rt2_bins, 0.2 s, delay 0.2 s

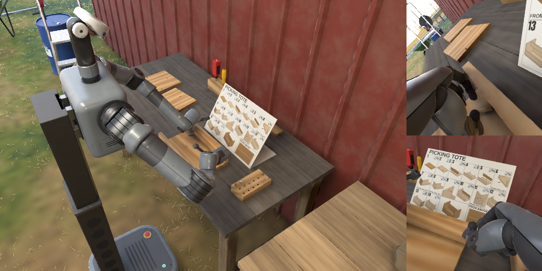R 514 -95 916, 11 48 -87, 98 7 16, 0, tips 38 64 102, 25 42 64, 6 40 64, -13 37 60. L 536 235 825, 0 1 -100, -11 -99 -1, 7, tips 17 -30 108, 25 -63 109, 6 -44 75, -13 -40 67. Base. Camera -116 -1048 2048, 38 65 -66, 86 -51 -1

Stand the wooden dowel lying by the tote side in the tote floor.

0 128 128 128 128 128 128 255 128 128 128 128 128 128 128 128 128 128 128 128 128 128 122 128 128 128 236 128 128 128 128 128 128 128 128 128 128 128 128 128 128 128
